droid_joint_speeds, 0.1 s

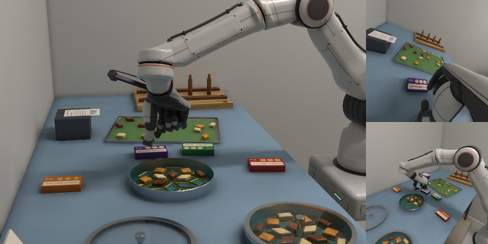R joints -9 33 81 -69 104 104, 662 -61 68, 12 -10 -99, -45 -89 4, 19, tips 24 38 155, 25 94 157, 9 62 105, -14 57 92, -31 56 83. Torso joints 377. Base. Camera 777 1225 526, -14 -94 -30, -99 15 0

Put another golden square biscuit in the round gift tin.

[0.41, 0.04, -0.09, 0.07, -0.14, -0.33, 0.86, 0.000, 0.000, 0.000, 0.000, 0.000, 0.000, 0.000, 0.000, 0.000, 0.000, 0.000, 0.000, 0.005, -0.010, 0.009, 0.000, 0.000, 0.000, 0.00]
